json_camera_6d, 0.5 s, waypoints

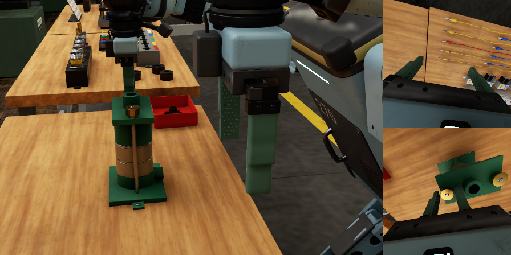R -135 -82 1056, 2 93 36, 8 36 -93, 37. L 48 22 459, 1 93 37, 13 36 -92, 110. Base. Camera 516, -1 -93 -37
{"right": {"position": [-0.135, -0.082, 1.056], "rotation": [0.997, -0.042, 0.066, 0.077, 0.357, -0.931], "gripper": 0.037}, "left": {"position": [0.048, 0.022, 0.459], "rotation": [0.991, -0.057, 0.120, 0.133, 0.362, -0.923], "gripper": 0.110}, "base": [0.000, 0.000, 0.000]}

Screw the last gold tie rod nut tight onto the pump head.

{"right": {"position": [-0.135, -0.082, 1.056], "rotation": [0.979, -0.087, 0.184, 0.203, 0.349, -0.915], "gripper": 0.020}, "left": {"position": [0.048, 0.022, 0.459], "rotation": [0.991, -0.057, 0.120, 0.133, 0.362, -0.923], "gripper": 0.110}, "base": [0.000, 0.000, 0.000]}
